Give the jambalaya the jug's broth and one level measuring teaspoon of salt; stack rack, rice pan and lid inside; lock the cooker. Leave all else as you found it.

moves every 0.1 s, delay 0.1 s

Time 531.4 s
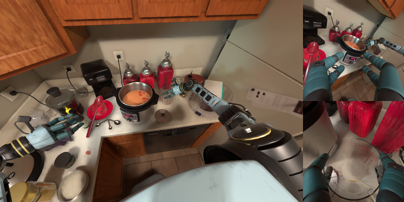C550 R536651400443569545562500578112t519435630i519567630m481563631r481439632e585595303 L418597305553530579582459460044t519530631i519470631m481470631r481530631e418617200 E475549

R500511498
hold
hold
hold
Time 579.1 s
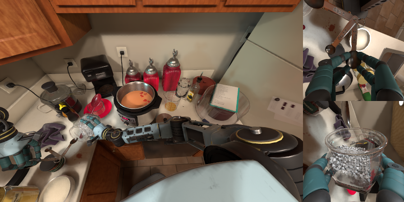C550 R410639317410525537492409541104t518441632i519561631m481558632r481443631e535606299 L378618272503594465530466411013t519515631i519486631m481484631r481516631e377567213 E475549

hold
hold
hold
hold
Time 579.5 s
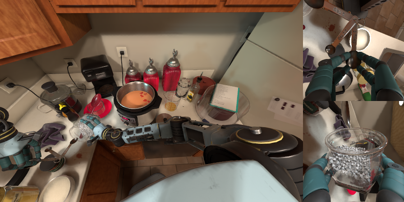C550 R410639317410525537492409541104t518441632i519561631m481558632r481443631e535606299 L378618272503594465530466411013t519515631i519486631m481484631r481516631e377567213 E475549

hold
hold
hold
hold
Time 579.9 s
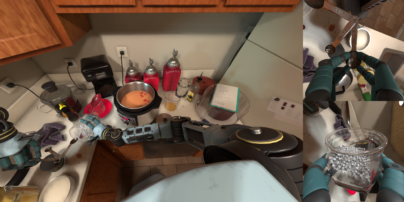C550 R410639317410525537492409541104t518441632i519561631m481558632r481443631e535606299 L378618272503594465530466411013t519515631i519486631m481484631r481516631e377567213 E475549

hold
hold
hold
hold
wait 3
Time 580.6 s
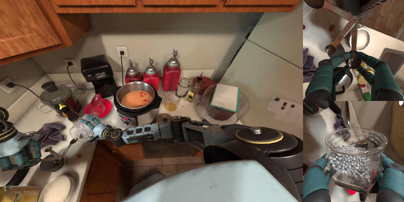C550 R410639317410525537492409541104t518441632i519561631m481558632r481443631e535606299 L378618272503594465530466411013t519515631i519486631m481484631r481516631e377567214 E475549

hold
hold
hold
hold
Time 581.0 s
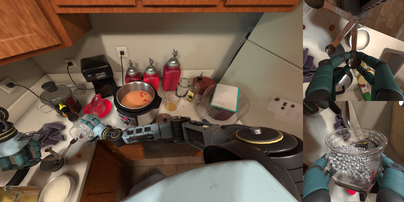C550 R410639317410525537492409541104t518441632i519561631m481558632r481443631e535606299 L378618272503594465530466411013t519515631i519486631m481484631r481516631e377567214 E475549

hold
hold
hold
hold
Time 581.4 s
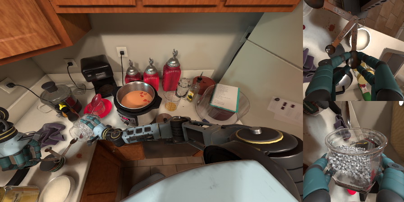C550 R410639317410525537492409541104t518441632i519561631m481558632r481443631e535606299 L378618272503594465530466411013t519515631i519486631m481484631r481516631e377567214 E475549

hold
hold
hold
hold
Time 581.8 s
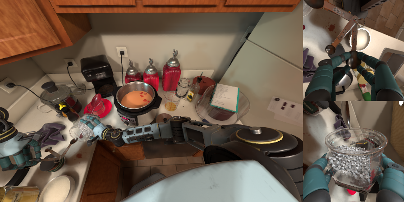C550 R410639317410525537492409541104t518441632i519561631m481558632r481443631e535606299 L378618272503594465530466411013t519515631i519486631m481484631r481516631e377567213 E475549

hold
hold
hold
hold
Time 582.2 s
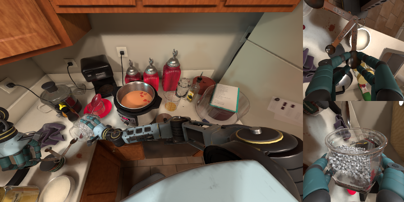C550 R410639317410525537492409541104t518441632i519561631m481558632r481443631e535606299 L378618272503594465530466411013t519515631i519486631m481484631r481516631e377567213 E475549

hold
hold
hold
hold
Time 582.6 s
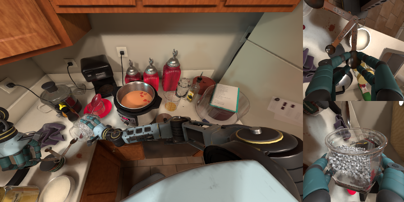C550 R410639317410525537492409541104t518441632i519561631m481558632r481443631e535606299 L378618272503594465530466411013t519515631i519486631m481484631r481516631e377567213 E475549

hold
hold
hold
hold
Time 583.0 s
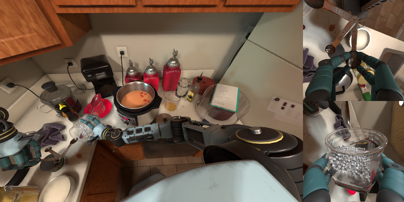C550 R410639317410525537492409541104t518441632i519561631m481558632r481443631e535606299 L378618272503594465530466411013t519515631i519486631m481484631r481516631e377567213 E475549

hold
hold
hold
hold
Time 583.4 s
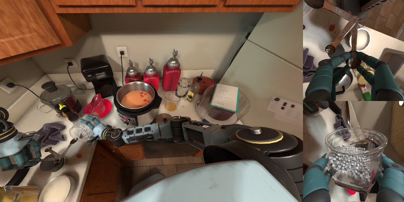C550 R410639317410525537492409541104t518441632i519561631m481558632r481443631e535606299 L378618272503594465530466411013t519515631i519486631m481484631r481516631e377567213 E475549

hold
hold
hold
hold
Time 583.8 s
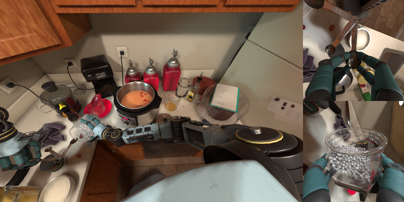C550 R410639317410525537492409541104t518441632i519561631m481558632r481443631e535606299 L378618272503594465530466411013t519515631i519486631m481484631r481516631e377567213 E475549

hold
hold
hold
hold
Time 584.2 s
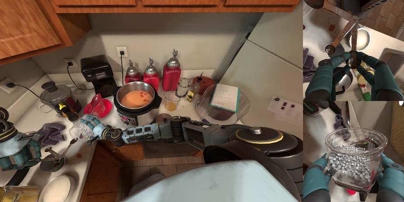C550 R410639317410525537492409541104t518441632i519561631m481558632r481443631e535606299 L378618272503594465530466411013t519515631i519486631m481484631r481516631e377567213 E475549

hold
hold
hold
hold
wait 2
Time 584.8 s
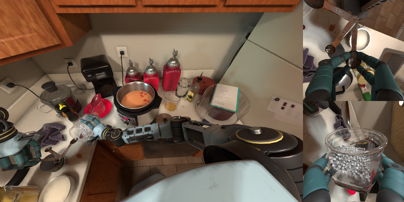C550 R410639317410525537492409541104t518441632i519561631m481558632r481443631e535606299 L378618272503594465530466411013t519515631i519486631m481484631r481516631e377567213 E475549

hold
hold
hold
hold
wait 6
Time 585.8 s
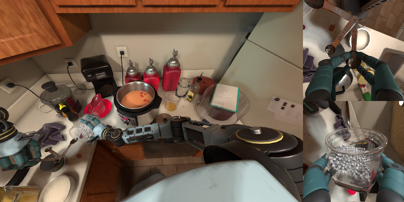C550 R410639317410525537492409541104t518441632i519561631m481558632r481443631e535606299 L378618272503594465530466411013t519515631i519486631m481484631r481516631e377567213 E475549

hold
hold
hold
hold
hold
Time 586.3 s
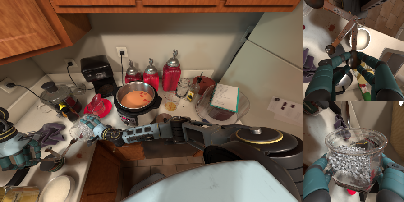C550 R410639317410525537492409541104t518441632i519561631m481558632r481443631e535606299 L378618272503594465530466411013t519515631i519486631m481484631r481516631e377567213 E475549

hold
hold
hold
hold
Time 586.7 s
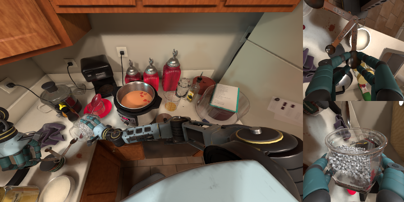C550 R410639317410525537492409541104t518441632i519561631m481558632r481443631e535606299 L378618272503594465530466411013t519515631i519486631m481484631r481516631e377567213 E475549

hold
hold
hold
hold
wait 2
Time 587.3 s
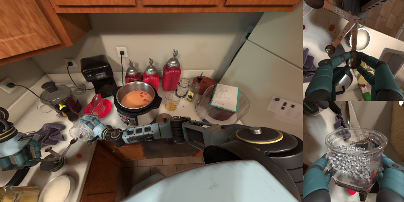C550 R410639317410525537492409541104t518441632i519561631m481558632r481443631e535606299 L378618272503594465530466411013t519515631i519486631m481484631r481516631e377567213 E475549

hold
hold
hold
hold
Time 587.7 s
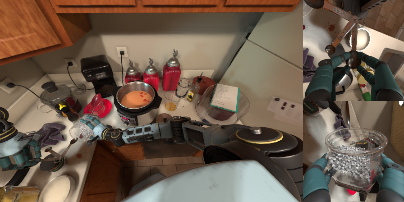C550 R410639317410525537492409541104t518441632i519561631m481558632r481443631e535606299 L378618272503594465530466411013t519515631i519486631m481484631r481516631e377567213 E475549

hold
hold
hold
hold
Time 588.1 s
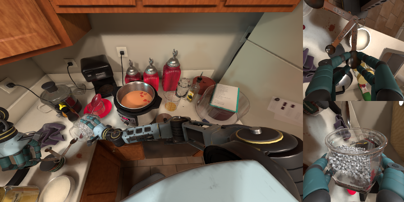C550 R410639317410525537492409541104t518441632i519561631m481558632r481443631e535606299 L378618272503594465530466411013t519515631i519486631m481484631r481516631e377567213 E475549

hold
hold
hold
hold
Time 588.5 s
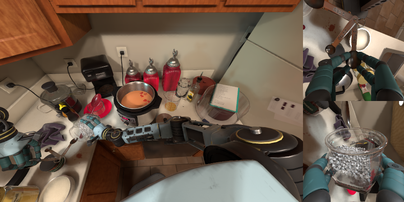C550 R410639317410525537492409541104t518441632i519561631m481558632r481443631e535606299 L378618272503594465530466411013t519515631i519486631m481484631r481516631e377567213 E475549

hold
hold
hold
hold
hold
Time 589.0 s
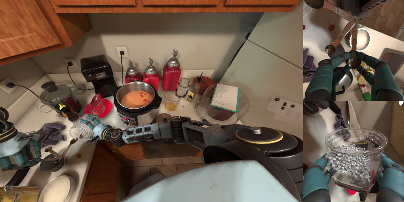C550 R410639317410525537492409541104t518441632i519561631m481558632r481443631e535606299 L378618272503594465530466411013t519515631i519486631m481484631r481516631e377567213 E475549

hold
hold
hold
hold
